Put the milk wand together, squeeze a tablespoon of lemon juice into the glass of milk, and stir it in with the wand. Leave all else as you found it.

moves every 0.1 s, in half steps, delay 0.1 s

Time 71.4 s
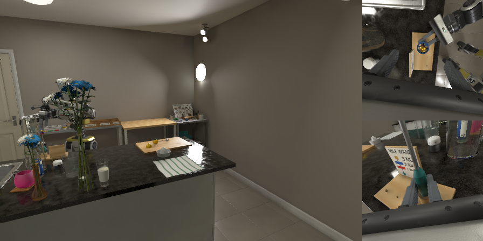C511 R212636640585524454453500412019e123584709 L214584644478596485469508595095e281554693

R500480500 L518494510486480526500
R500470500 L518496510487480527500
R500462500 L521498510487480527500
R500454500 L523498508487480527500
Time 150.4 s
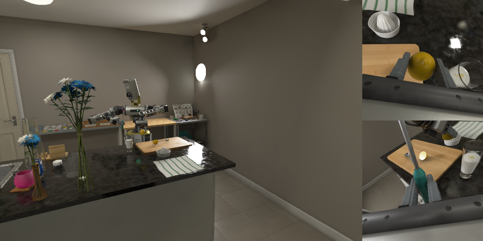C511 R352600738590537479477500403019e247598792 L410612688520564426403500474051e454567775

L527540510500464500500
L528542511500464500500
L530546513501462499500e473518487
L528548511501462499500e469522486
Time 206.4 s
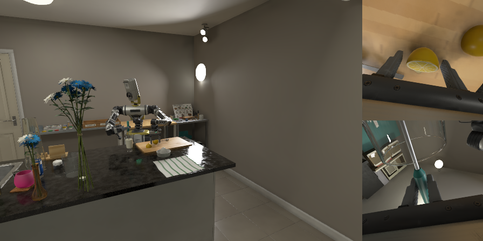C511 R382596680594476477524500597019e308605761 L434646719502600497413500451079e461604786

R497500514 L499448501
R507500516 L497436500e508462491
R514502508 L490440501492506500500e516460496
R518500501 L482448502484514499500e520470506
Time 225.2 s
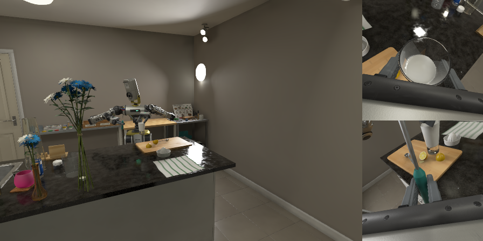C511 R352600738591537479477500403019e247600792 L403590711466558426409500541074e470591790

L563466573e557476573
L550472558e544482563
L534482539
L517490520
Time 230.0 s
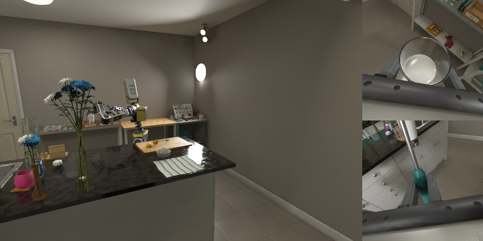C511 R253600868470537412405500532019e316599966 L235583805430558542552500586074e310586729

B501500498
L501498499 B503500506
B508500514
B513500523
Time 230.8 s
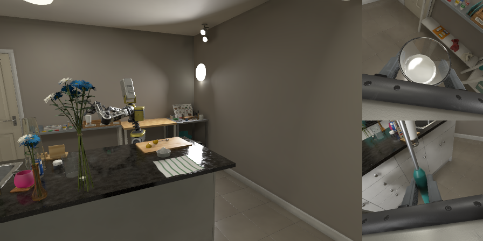C511 R242600856479537409402500522019e299600962 L231583791426557535542500591074e312586725

L500498500500498500500 B534502558
B537502563
L500498497 B540503568
B542503573
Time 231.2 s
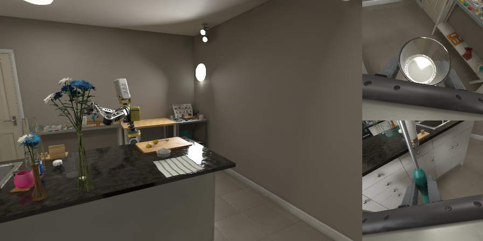C511 R225600829499537407400500501019e255600943 L228583764420558517521500598074e322586715

L501498499 B544503576
B545503578
B546504580
R501498499 B547504581
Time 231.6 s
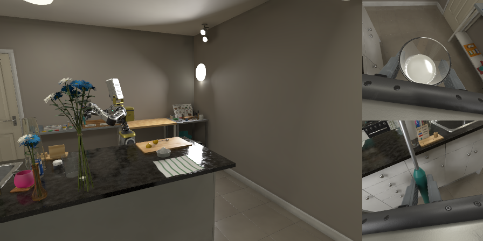C511 R214601799518537409402500480019e225600921 L231583737418558500501500600074e331586709

B547503581
B547503581
B546503579
B544503577
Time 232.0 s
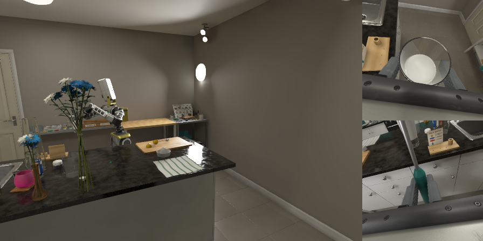C511 R210600758543537418411500454019e183600872 L244583702421558478473500596074e350586703

B542503573
B540503569
B538503565
B534502560
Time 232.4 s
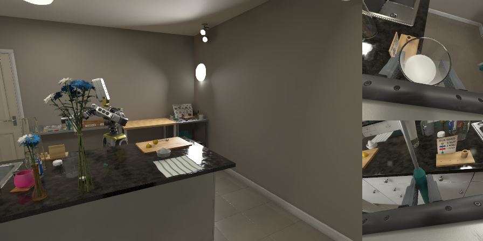C511 R215600729558537427422500438019e168600841 L258583681427558463455500589074e360586703

B531501553
B527501546
R497500503 B523501539
B518501532
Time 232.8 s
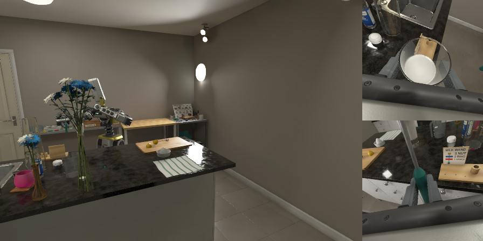C511 R222600707569537437433500426019e157600808 L272583666434558452441500581074e370586704

R500498503 L500496503 B514500525
B509500517
R499498504 L497496503 B505500508
hold
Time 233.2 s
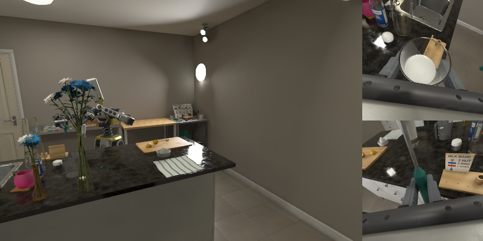C511 R226600698573537442438500422019e154600792 L279583660437558448436500577074e375586705

hold
hold
R500500500
hold
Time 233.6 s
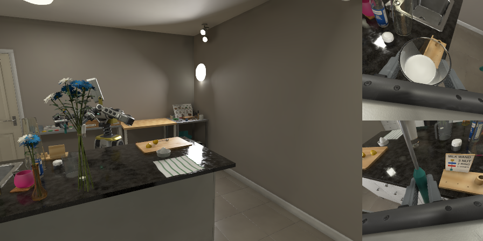C511 R226600698573537442438500422019e154600792 L279583661437558448436500577074e375586705

hold
R500500497
R494508480499504499500
R488518458497508497500
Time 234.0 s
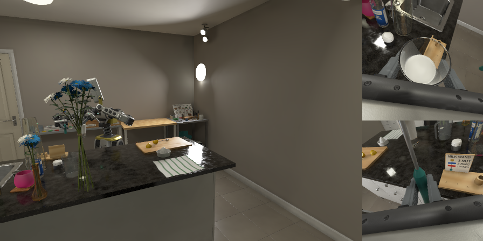C511 R226601697573537442437500422019e155600792 L279583661437558448436500577074e375586705

R483530432494512494500
R478536417491516494500
R476538411493518496500
R474538410494518494500
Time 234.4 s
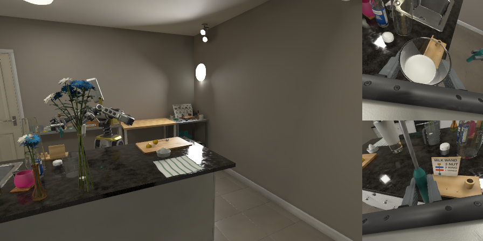C511 R222608682568532434430500428019e158605785 L279583660437558448436500577074e375586705

R476538408493518493500
R477540412493518496500
R484542431494514497500
R494544452497510497500
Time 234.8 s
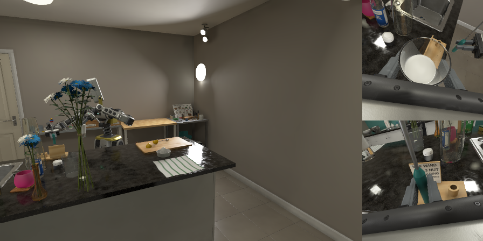C511 R217618661560525424421500438019e167614772 L279583660437558448436500577074e375586705

R500536472
R504524487
R503512497
hold
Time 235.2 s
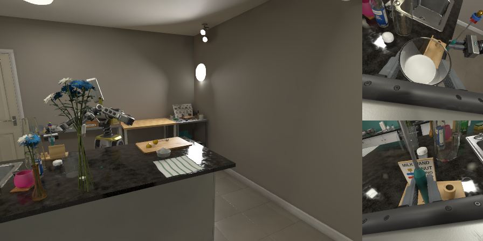C511 R218623657558525423420500440019e171617770 L279583660437558448436500577074e375586705

hold
hold
hold
hold
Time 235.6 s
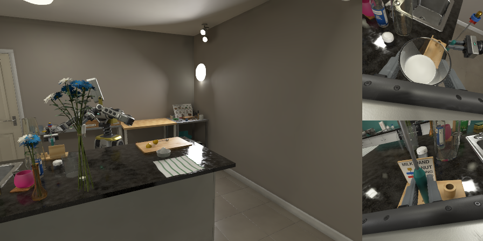C511 R218624657558525422420500440019e171617770 L279583660437558448436500577074e375586705

hold
hold
R497498492
R491498480
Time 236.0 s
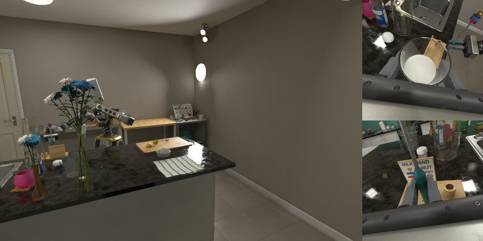C511 R217624656558525422420500440019e171617770 L279583661437558448436500577074e375586705

R489500469
R487502462
R487502459
R484502459
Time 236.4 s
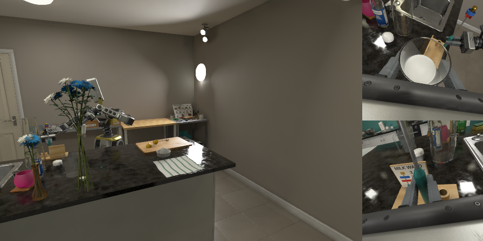C511 R215624649558525423420500440019e174617764 L279583660437558448436500577074e375586705

R484502459
R486502460
R490504470
R493508482
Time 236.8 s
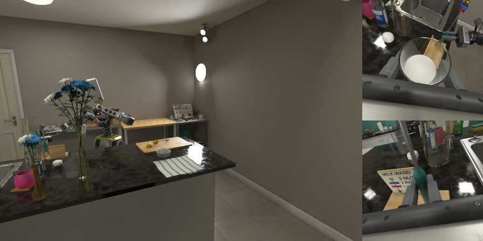C511 R212625640558525423420500440019e180615756 L279583660437558448436500577074e375586705

R496508493
R499506499
hold
hold
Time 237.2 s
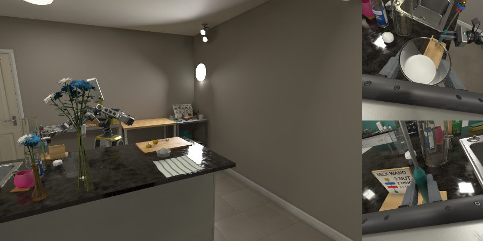C511 R211626638558525422420500440019e182615753 L279583661437558448436500577074e375586705

hold
R500502503
R500504503
R500506500
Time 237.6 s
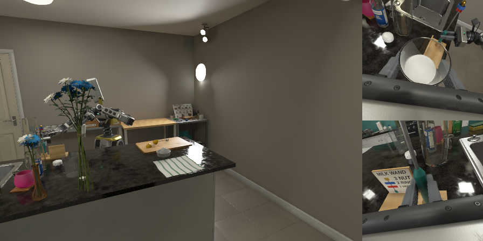C511 R211627639558525423420500440019e182615753 L279583660437558448436500577074e375586705

R500508500
R501508501
R501508501
hold
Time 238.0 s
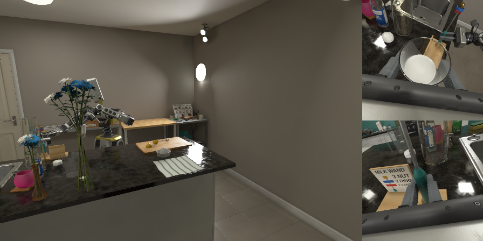C511 R211629639558525422420500440019e183616754 L279583660437558448436500577074e375586705

hold
hold
hold
R501510501
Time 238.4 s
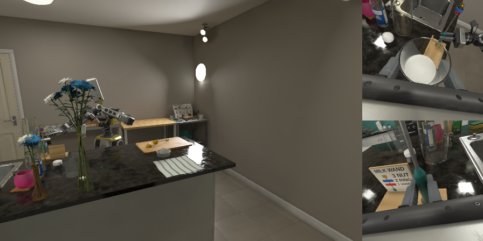C511 R211629639558525422420500440019e183616753 L279583660437558448436500577074e375586705

R501522501
R501526501
R501524501
R501518501
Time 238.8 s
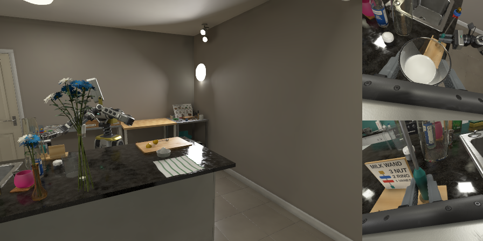C511 R211634639558525422420500440019e185618753 L279583660437558448436500577074e375586705

R501514501
R501508501
hold
hold
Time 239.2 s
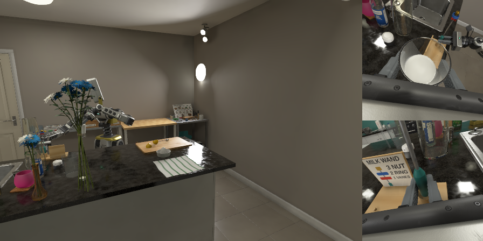C511 R211636639558524422420500440019e186618753 L279583660437558448436500577074e375586705

R501500501500500500540
R501500501500500500540
R499500501500500500531
hold
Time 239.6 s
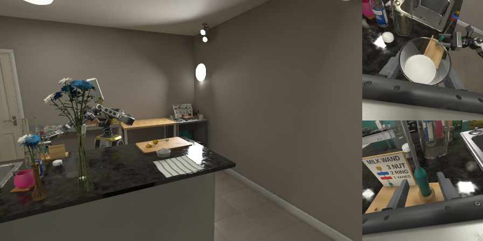C511 R212636639558525422420500440060e186618753 L279583661437558448436500577074e375586705

hold
hold
R499498501
R492492511
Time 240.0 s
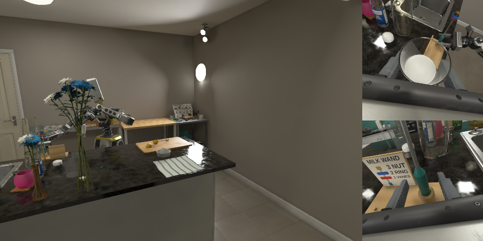C511 R211636639558525422420500440060e186618753 L279583661437558448436500577074e375586705

R483488523
R475482537
R469478545
R468474550
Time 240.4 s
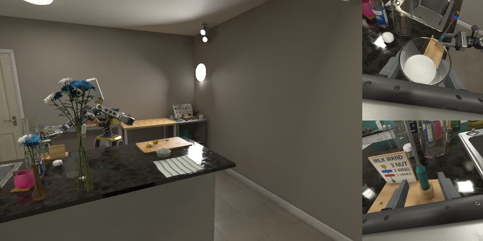C511 R207633645558525422420500440060e181619758 L279583660437558448436500577074e375586705

R475472551
R496462558501494501500
R520452565503490503500
R534446571504488504500
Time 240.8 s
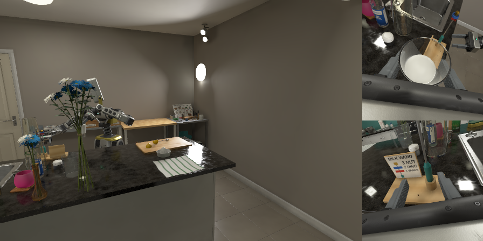C511 R204626657560526424421500438060e172618769 L279583660437558448436500577074e375586705

R540446573504488504500
R541446575504488504500
R541446575504486504500
R543450576504486504500
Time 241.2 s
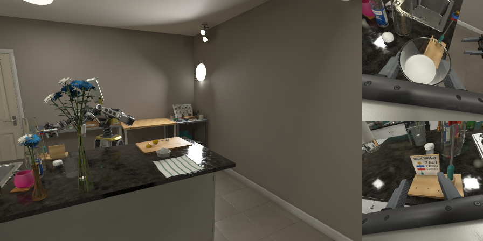C511 R212614673565530430427499432060e163612780 L279583660437558448436500577074e375586705

R544452578504486504500
R544456580506486503500
R541460578506486503500
R534468562504488504500
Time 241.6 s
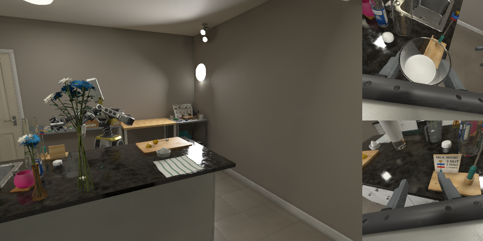C511 R223603693571536439435500424060e156603790 L279583661437558448436500577074e375586705

R523478542503492503500
R513488521
R504496507500498500500
hold
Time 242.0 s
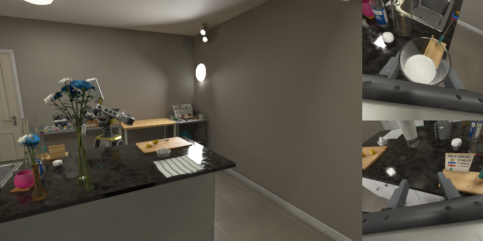C511 R226600699572538442438500422060e155600792 L279583661437558448436500577074e375586705

hold
hold
hold
B498500504
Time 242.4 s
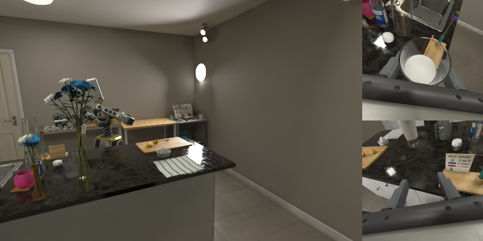C511 R226600698573537442438500422060e155601792 L279583661437558448436500577074e375586705

B494500511
R501500501 B490500520
B487500528
B484499536
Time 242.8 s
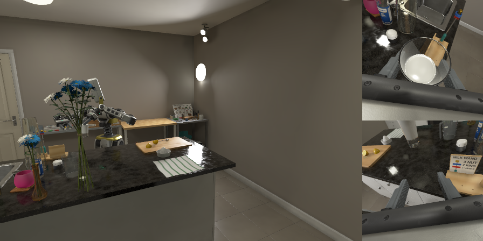C511 R233600699576537447442500418060e156601788 L288583664440558444432500573074e381586714

L503498503 B480499543
R501500501 L503496503 B477499550
B474499556
B471498562
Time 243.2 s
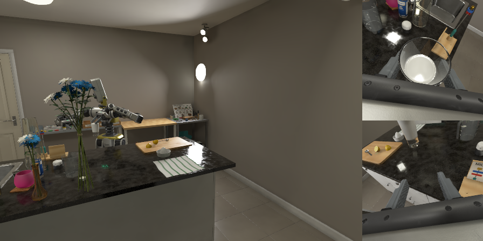C511 R248600702582537457453500412060e160601782 L307583674448558437423500564074e391586731

R500498500 B469498567
B467498571
L501498501 B465498575
B464497578
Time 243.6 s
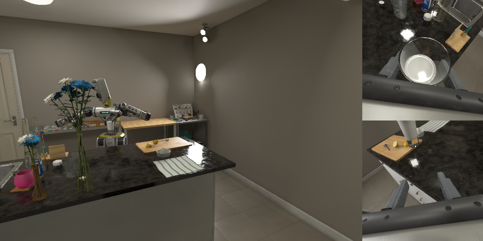C511 R271600710589537475473500404060e168601770 L335583696462558428411500546074e405586768

B463497580
R499500501 B462497581
B462497581
L500496503 B463497581
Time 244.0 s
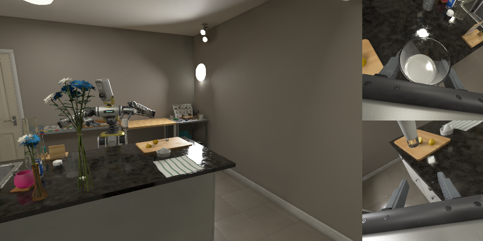C511 R296600726593538498497500400060e181601759 L361583728481558420403500523074e411586815

B464497579
B465498577
B466498574
B467498570
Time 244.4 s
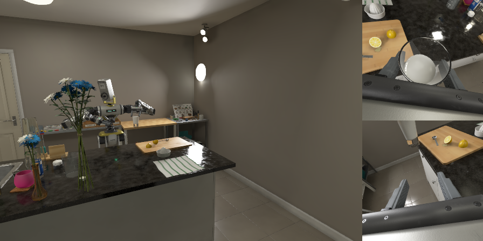C511 R318600750590538523524500403060e200601751 L380583770503558418400500496074e403586873

L497498500 B469498566
B472498561
R499500499 L499498499 B475499555
B478499548
